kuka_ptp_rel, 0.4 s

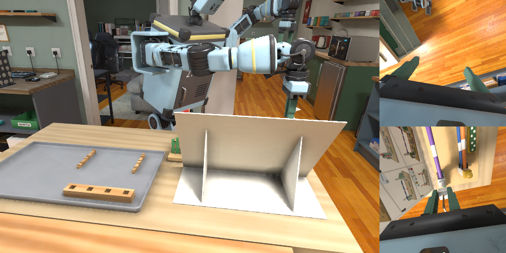R joints 108 13 -77 43 80 -99 -6, 650 -172 1057, 0 1 -100, -58 81 0, 22. L joints 19 119 18 109 124 -97 26, 347 430 1230, 0 0 -100, 0 100 0, 110. Torso joints 473. Base. Camera 918 -953 1339, -62 68 -40, 73 68 1

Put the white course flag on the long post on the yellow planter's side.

R: PTP_REL {A1 -1.48, A2 2.91, A3 0.09, A4 5.47, A5 -0.23, A6 -0.12, A7 2.34}
R: GRIP(0.0)
L: PTP_REL {A1 0.00, A2 -0.04, A3 -0.03, A4 -0.04, A5 -0.04, A6 -0.01, A7 -0.05}
